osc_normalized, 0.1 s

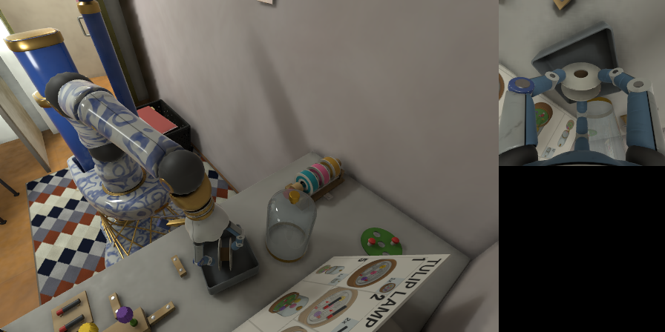R 608 13 74, 11 10 -99, -26 96 7, 54, tips 0 -35 147, 30 18 146, -30 18 146. Camera 863 -148 611, -50 53 -69, 73 68 -1

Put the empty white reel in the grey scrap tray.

[-0.048, -0.002, 0.100, 0.000, 0.000, 0.000, 0.22, 0.000, -0.009, 0.000, 0.014, 0.008, 0.000, -0.009, 0.003, 0.000]
